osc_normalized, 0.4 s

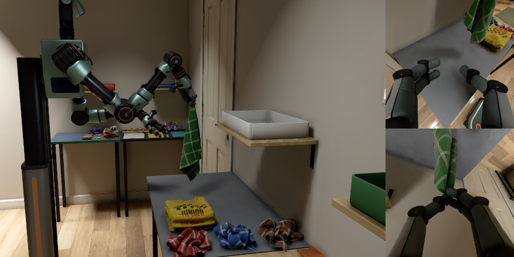R 616 -106 1241, 45 27 -85, -48 88 2, 0, tips 0 -6 146, 12 3 147, -12 6 147. L 516 171 1031, 56 -63 -54, -75 -66 -1, 35, tips 0 27 145, 12 -25 146, -12 -25 146. Base. Camera 209 -1703 1413, 25 95 -18, 97 -25 1

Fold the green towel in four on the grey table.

[-0.001, 0.103, 0.045, 0.191, 0.025, -0.047, 1.00, 0.000, 0.000, 0.000, 0.000, 0.000, 0.000, 0.000, 0.000, 0.000, 0.082, -0.242, -0.164, -0.081, -0.059, -0.053, 0.29, 0.000, 0.000, 0.000, 0.000, 0.000, 0.000, 0.000, 0.000, 0.000, 0.000, 0.000, 0.000]
